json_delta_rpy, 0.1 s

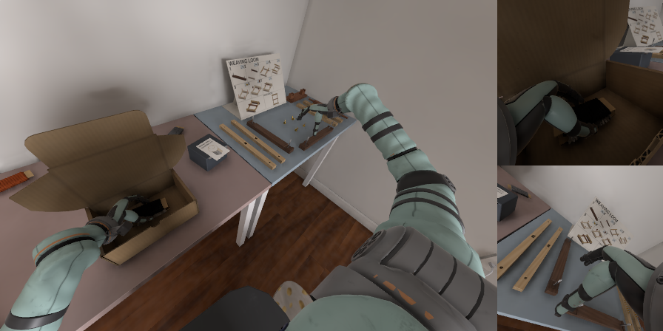R 495 -583 181, 10 8 -99, 99 -9 9, 81, tips 13 -10 103, 18 89 104, 3 90 105. L 515 35 37, 7 -60 -79, -99 1 -10, 48, tips 12 -10 105, 18 -68 105, 3 -73 106. Base. Camera 172 -46 532, 52 -44 -73, -55 -83 11

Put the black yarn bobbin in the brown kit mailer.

{"left": {"grip": 0.80, "thumb": {"thumb_x": 0.0, "thumb_y": 3.6, "thumb_z": -1.0}, "index": {"index_x": -0.9, "index_y": -5.8, "index_z": -1.0}, "middle": {"middle_x": 0.0, "middle_y": -3.9, "middle_z": -0.9}}}
